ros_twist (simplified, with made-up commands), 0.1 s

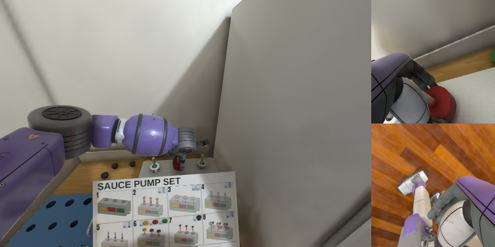R -29 -214 491, 75 43 -50, -60 12 -79, 30, tips 15 25 124, 21 69 125, 4 69 126, -12 70 122. L 587 135 934, 0 0 -100, -80 -60 0, 49, tips 17 -13 124, 23 -78 125, 6 -77 125, -10 -43 55. Base. Camera 173 17 1353, 88 17 -45, 20 -98 0

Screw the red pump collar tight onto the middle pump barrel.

right_twist: {linear: {x: 0.000, y: 0.000, z: 0.000}, angular: {x: 0.00, y: 0.00, z: 0.00}}
right_gripper: {position: 0.030}
right_thumb: {thumb_x: 0.000, thumb_y: 0.000, thumb_z: 0.000}
right_index: {index_x: 0.000, index_y: 0.000, index_z: 0.000}
right_middle: {middle_x: 0.000, middle_y: 0.000, middle_z: 0.000}
right_ring: {ring_x: 0.000, ring_y: 0.000, ring_z: 0.000}
left_twist: {linear: {x: -0.009, y: 0.004, z: 0.001}, angular: {x: 0.01, y: 0.00, z: -2.08}}
left_gripper: {position: 0.034}
left_thumb: {thumb_x: 0.000, thumb_y: 0.000, thumb_z: 0.000}
left_index: {index_x: 0.000, index_y: 0.000, index_z: 0.000}
left_middle: {middle_x: 0.000, middle_y: -0.011, middle_z: 0.009}
left_ring: {ring_x: 0.000, ring_y: 0.000, ring_z: 0.000}
cmd_vel: {linear: {x: 0.000, y: 0.000}, angular: {z: 0.00}}
